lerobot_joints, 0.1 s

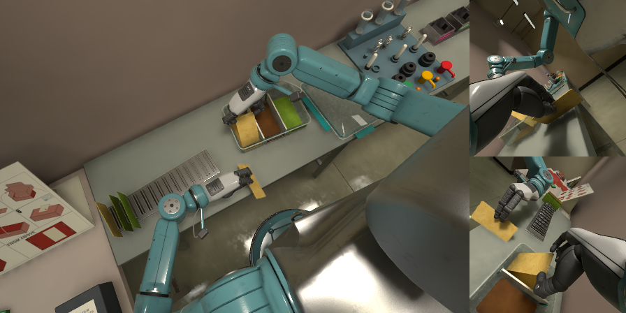R joints 55 3 -50 84 59 -83 -32, 458 67 110, 0 -4 -100, 2 100 -4, 33, tips 15 14 109, 16 79 109, 6 44 66. L joints -4 47 -20 111 119 -53 -89, 302 133 48, 5 -64 -77, -13 76 -64, 0, tips 15 -40 125, 21 -53 126, 4 -55 125. Torso joints 311. Base. Camera 134 204 786, 32 -9 -94, -40 -91 -5
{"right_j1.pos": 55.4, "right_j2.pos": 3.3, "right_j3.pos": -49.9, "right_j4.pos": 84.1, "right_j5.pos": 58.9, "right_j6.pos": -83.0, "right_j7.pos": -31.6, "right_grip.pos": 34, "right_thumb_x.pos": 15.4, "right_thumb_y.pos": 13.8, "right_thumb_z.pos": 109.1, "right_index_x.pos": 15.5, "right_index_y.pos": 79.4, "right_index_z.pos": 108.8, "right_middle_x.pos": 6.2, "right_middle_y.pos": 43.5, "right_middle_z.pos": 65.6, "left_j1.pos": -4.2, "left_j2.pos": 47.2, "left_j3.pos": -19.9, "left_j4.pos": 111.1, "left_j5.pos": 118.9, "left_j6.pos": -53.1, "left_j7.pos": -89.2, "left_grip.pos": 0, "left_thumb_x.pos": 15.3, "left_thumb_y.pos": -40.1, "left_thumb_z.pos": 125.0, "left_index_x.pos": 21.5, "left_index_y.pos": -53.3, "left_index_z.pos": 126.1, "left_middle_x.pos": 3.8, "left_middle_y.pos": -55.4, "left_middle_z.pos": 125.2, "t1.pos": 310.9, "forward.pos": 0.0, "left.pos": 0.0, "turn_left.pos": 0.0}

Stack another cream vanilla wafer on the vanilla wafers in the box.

{"right_j1.pos": 56.4, "right_j2.pos": 2.2, "right_j3.pos": -49.6, "right_j4.pos": 78.1, "right_j5.pos": 59.5, "right_j6.pos": -80.9, "right_j7.pos": -35.7, "right_grip.pos": 18, "right_thumb_x.pos": 15.4, "right_thumb_y.pos": 18.1, "right_thumb_z.pos": 108.4, "right_index_x.pos": 15.7, "right_index_y.pos": 75.9, "right_index_z.pos": 108.1, "right_middle_x.pos": 6.2, "right_middle_y.pos": 43.6, "right_middle_z.pos": 65.5, "left_j1.pos": -4.4, "left_j2.pos": 47.2, "left_j3.pos": -19.8, "left_j4.pos": 111.0, "left_j5.pos": 118.8, "left_j6.pos": -53.0, "left_j7.pos": -89.1, "left_grip.pos": 0, "left_thumb_x.pos": 16.6, "left_thumb_y.pos": -45.7, "left_thumb_z.pos": 123.5, "left_index_x.pos": 21.1, "left_index_y.pos": -49.6, "left_index_z.pos": 124.8, "left_middle_x.pos": 4.0, "left_middle_y.pos": -54.4, "left_middle_z.pos": 124.8, "t1.pos": 310.9, "forward.pos": -0.2, "left.pos": -0.1, "turn_left.pos": 0.0}
